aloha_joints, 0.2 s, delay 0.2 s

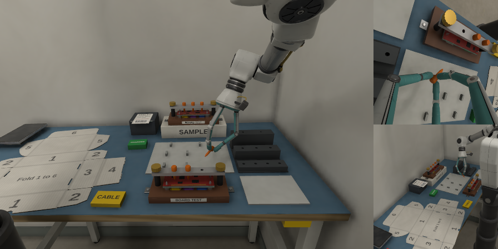R joints 63 71 -95 69 -67 75 87, 409 -443 70, -24 34 -91, 16 94 31, 11, tips 0 -14 199, 8 5 198, -11 7 199. Torso joints 530. Base. Camera -218 -435 435, 91 11 -41, 10 -99 -4
[1.106, 1.235, -1.660, 1.204, -1.175, 1.309, 1.518, 0.07, 0.000, -0.014, 0.199, 0.008, 0.005, 0.198, -0.011, 0.007, 0.199, 0.530, 0.000, 0.000, 0.000]

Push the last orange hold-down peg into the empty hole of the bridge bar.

[1.102, 1.553, -1.621, 1.685, -1.333, 1.012, 1.512, 0.00, 0.000, -0.004, 0.196, 0.001, 0.001, 0.195, 0.000, -0.003, 0.194, 0.530, 0.000, 0.000, 0.000]
